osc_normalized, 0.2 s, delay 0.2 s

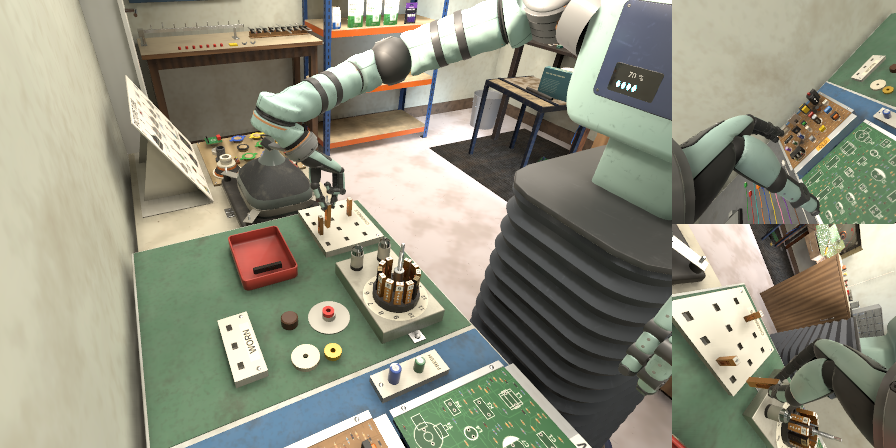R 432 -312 118, 9 37 -92, -100 0 -9, 0, tips 12 29 105, 13 47 106, 6 37 60. L 397 243 317, 0 0 -100, -100 0 0, 81, tips 13 10 103, 18 -89 104, 3 -90 105. Base. Camera 715 301 562, -36 -72 -59, -90 43 2

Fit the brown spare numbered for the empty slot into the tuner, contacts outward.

[-0.090, 0.265, 0.086, 0.001, 0.008, 0.404, 1.00, 0.000, 0.000, 0.000, 0.000, 0.000, 0.000, 0.000, 0.000, 0.000, 0.000, 0.000, 0.000, 0.000, 0.000, 0.000, -1.00, 0.000, 0.000, 0.000, 0.000, 0.000, 0.000, 0.000, 0.000, 0.000, 0.000, 0.000, 0.000]
